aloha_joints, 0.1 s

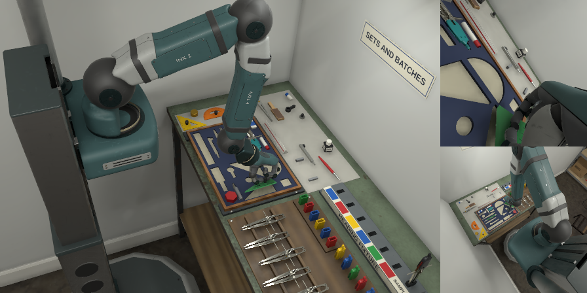R joints 10 61 129 -50 -18, 466 -66 861, 4 -19 -98, 100 8 2, 2, tips 18 34 106, 19 58 107, 7 45 62. Torso joints 808. Base. Camera -33 -840 1893, 29 66 -70, 93 -38 3
[0.171, 1.071, 2.247, -0.871, -0.313, 0.02, 0.018, 0.034, 0.106, 0.019, 0.058, 0.107, 0.007, 0.045, 0.062, 0.808, 0.000, 0.000, 0.000]

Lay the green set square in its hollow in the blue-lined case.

[0.169, 1.093, 2.238, -0.894, -0.301, 0.00, 0.018, 0.037, 0.104, 0.019, 0.054, 0.106, 0.007, 0.045, 0.062, 0.808, 0.000, 0.000, -0.001]
